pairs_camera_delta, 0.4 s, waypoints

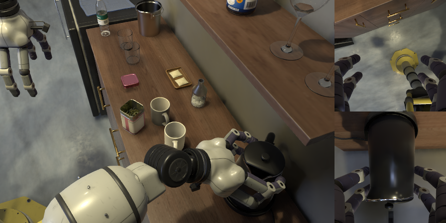R 274 167 809, 81 14 57, -32 -71 63, 126, tips 30 -70 235, 29 81 235, -29 74 235, -29 -64 235. L -497 -148 999, -3 67 74, 3 74 -67, 179, tips 29 103 235, 29 -102 235, -29 -102 235, -29 102 235. Camera 884, 1 -67 -75

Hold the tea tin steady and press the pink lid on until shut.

R: position x=-24 y=-4 z=-17 rotation rx=+0.1 ry=+0.0 rz=+0.0 grip=+30 thumb thumb_x=+0 thumb_y=-18 thumb_z=+0 index index_x=+0 index_y=+12 index_z=+0 middle middle_x=+0 middle_y=+13 middle_z=+0 ring ring_x=+0 ring_y=-24 ring_z=+0 | L: position x=+75 y=-14 z=+55 rotation rx=-0.2 ry=+11.3 rz=+11.6 grip=-27 thumb thumb_x=+0 thumb_y=-11 thumb_z=+0 index index_x=+0 index_y=+18 index_z=+0 middle middle_x=+0 middle_y=+18 middle_z=+0 ring ring_x=+0 ring_y=-18 ring_z=+0
